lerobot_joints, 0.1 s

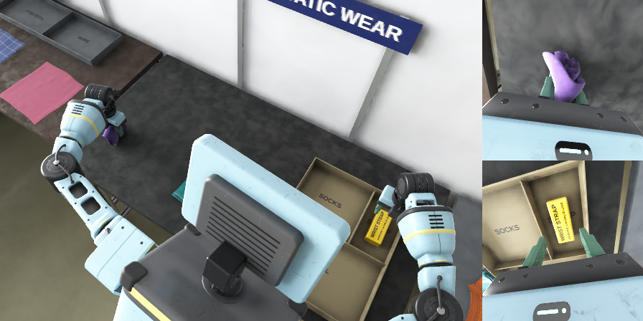R joints 136 31 -97 69 99 -92 33, 641 -236 119, 3 0 -100, 8 -100 0, 64. L joints 130 88 -100 63 -89 87 -16, 393 738 24, 1 1 -100, 14 -99 -1, 24. Torso joints 312. Base. Camera 2 -144 1184, 42 31 -85, 60 -80 0
{"right_j1.pos": 135.6, "right_j2.pos": 31.3, "right_j3.pos": -97.3, "right_j4.pos": 69.2, "right_j5.pos": 98.9, "right_j6.pos": -91.6, "right_j7.pos": 32.6, "right_grip.pos": 58, "left_j1.pos": 130.3, "left_j2.pos": 87.6, "left_j3.pos": -100.2, "left_j4.pos": 63.5, "left_j5.pos": -88.5, "left_j6.pos": 86.7, "left_j7.pos": -16.2, "left_grip.pos": 22, "t1.pos": 311.9, "forward.pos": 0.0, "left.pos": 0.0, "turn_left.pos": 0.0}

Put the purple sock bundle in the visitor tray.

{"right_j1.pos": 136.1, "right_j2.pos": 34.8, "right_j3.pos": -96.9, "right_j4.pos": 75.1, "right_j5.pos": 98.8, "right_j6.pos": -91.8, "right_j7.pos": 35.0, "right_grip.pos": 58, "left_j1.pos": 133.4, "left_j2.pos": 87.6, "left_j3.pos": -95.9, "left_j4.pos": 63.7, "left_j5.pos": -91.7, "left_j6.pos": 93.4, "left_j7.pos": -16.0, "left_grip.pos": 19, "t1.pos": 312.0, "forward.pos": 0.1, "left.pos": 0.3, "turn_left.pos": 0.0}
